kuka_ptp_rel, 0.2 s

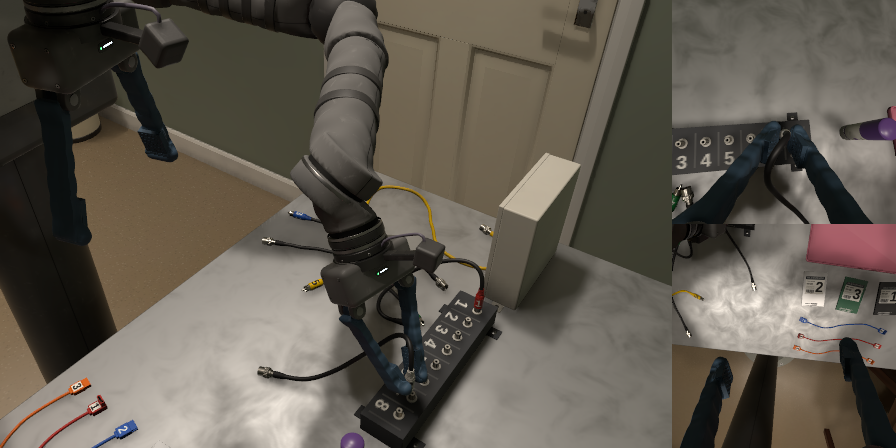R joints 115 37 -90 117 -103 116 -147, 400 -115 339, 0 0 -100, 16 -99 0, 124. L joints 81 20 -96 87 -143 72 -143, 657 4 82, 47 -18 -87, -34 -94 1, 10. Camera 803 -422 660, -38 68 -62, 87 49 0

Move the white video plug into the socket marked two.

L: PTP_REL {A1 0.71, A2 1.61, A3 -0.73, A4 0.72, A5 -2.26, A6 3.48, A7 5.40}
L: GRIP(0.1)
